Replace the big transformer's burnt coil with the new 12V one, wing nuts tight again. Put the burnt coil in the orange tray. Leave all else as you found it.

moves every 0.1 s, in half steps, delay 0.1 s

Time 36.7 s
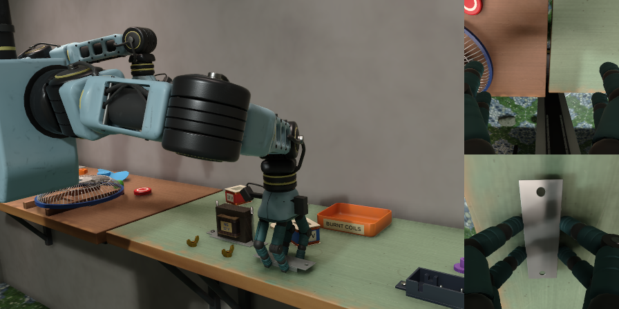C511 R518591455501600500565500576034t519475630i519525631m481526631r481476631e491517386 L443538555500600500575500434112t519566631i519434631m481434631r481566631e370494575

R496466502t500493500i500507500m500507500r500492500
R490432515t500496500m500505500r500494500
R478406531i500502500m500502500r500497500
R464396555
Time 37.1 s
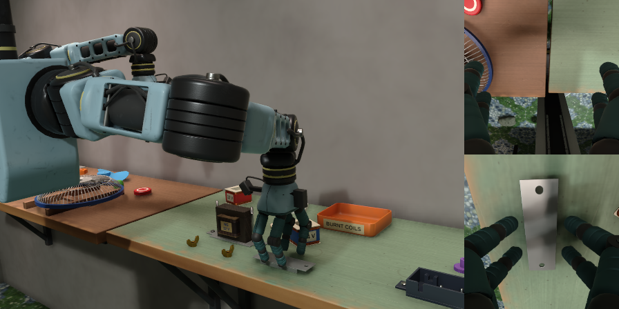C511 R517584456500600500565500576047t519469630i519531631m481532631r481469631e490517385 L443538555499600500575500434112t519566631i519434631m481434631r481566631e370494575

R454400575t500500501r500500501
R444418593
R437438603
R431464611e559452603
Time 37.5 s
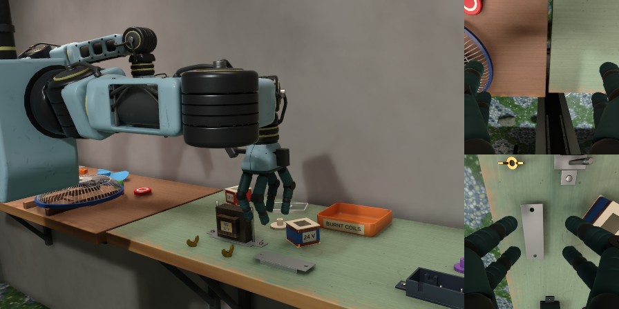C511 R509568469501600500566500576047t519468631i519531631m481532631r481468631e499512395 L443538555500600500575500434112t519566631i519434631m481434631r481566631e370494575

R430488612e553448609
R437516600
R449538579
R467550550
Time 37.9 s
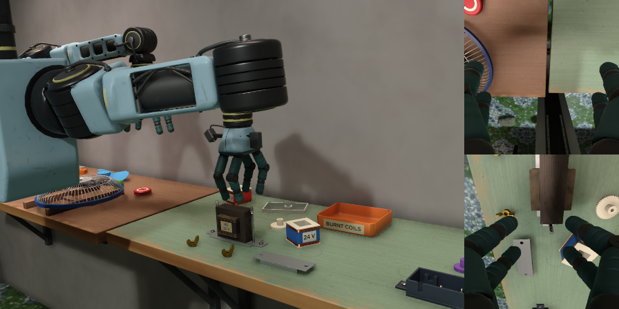C511 R499567487501600499565500576047t519469631i519531631m481532631r481468631e507505414 L443538555500600500575500434112t519566631i519434631m481434631r481566631e370494575

R482552526
R491542509
R496528502
R497514500
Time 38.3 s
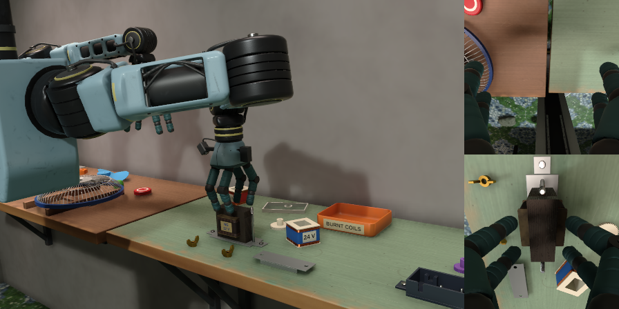C511 R496575492500600499566500576047t519469631i519531631m481532631r481468631e508506418 L443538555500600500575500434112t519566631i519434631m481434631r481566631e370494575

hold
hold
hold
R498500499t500505500i500496501m500495501r500506500
hold
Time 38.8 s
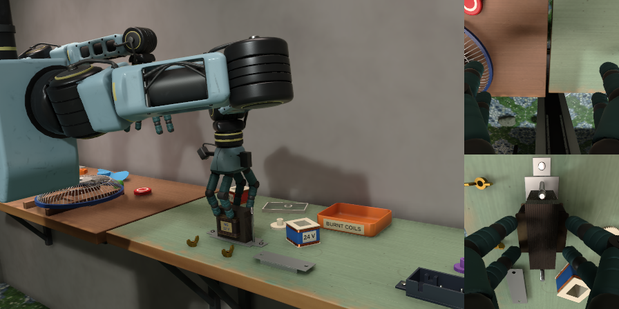C511 R496577492500600500565500576047t519469631i519531631m481532631r481468631e508506418 L443538555500600500575500434112t519566631i519434631m481434631r481566631e370494575

R501500498t500505499i500495500m500495500
Rt500506500i500495500m500495500r500506500
R498498499t500505500i500494500m500494500r500506500
Rt500505500r500506499
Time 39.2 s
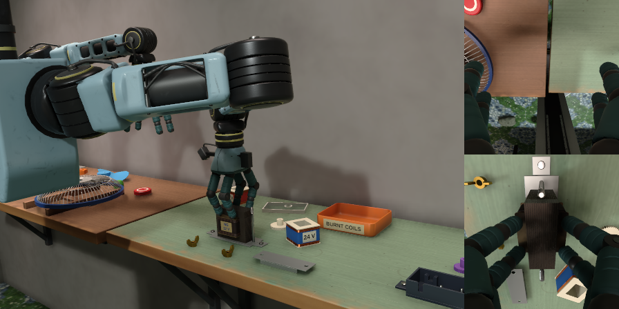C511 R496577492500600500565500576035t519475631i519526631m481526631r481475632e508506418 L443538555500600500575500434112t519566631i519434631m481434631r481566631e370494575

Rt500505500i500495500m500495500r500506500
Rt500505500i500495500m500497500r500506500
Rt500503499i500494498m500494498r500506498
Rt500508497i500485495m500484495r500514495
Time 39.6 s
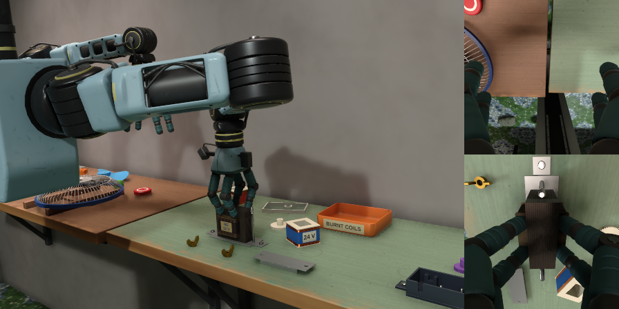C511 R496577492500600500565500576028t519479632i519523632m481523632r481479632e508506418 L443538555500600500575500434112t519566631i519434631m481434631r481566631e370494575

Rt500514494i500476490m500475490r500523490
Rt500516494i500475490m500474489r500525489
hold
R498496499
R498482499
